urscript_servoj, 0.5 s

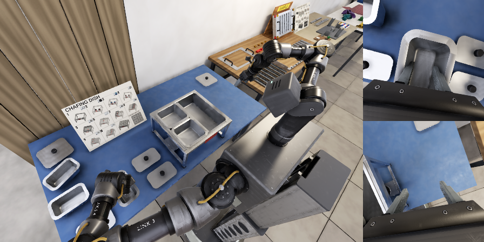R joints 145 66 -132 130 -78 5 -21, 436 -441 302, 30 -5 -95, -17 -99 0, 80. L joints 97 81 -119 126 -57 -24 -49, 397 472 94, 31 1 -95, 5 -100 1, 47. Torso joints 744. Base. Camera 42 466 987, 44 -44 -78, -64 -76 7
servoj([2.5235, 1.1558, -2.2976, 2.2689, -1.3640, 0.0798, -0.3750]) # right
rq_move(69) # right
servoj([1.6980, 1.4177, -2.0789, 2.1932, -0.9979, -0.4162, -0.8574]) # left
rq_move(147) # left
set_torso([0.744])
set_base([0.000, 0.000, 0.0000])

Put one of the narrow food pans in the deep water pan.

servoj([2.5225, 1.1583, -2.2986, 2.2659, -1.3635, 0.0788, -0.3798]) # right
servoj([1.7216, 1.3796, -2.0561, 2.2245, -1.0483, -0.4005, -0.8177]) # left
rq_move(113) # left
set_base([0.000, 0.000, 0.0004])
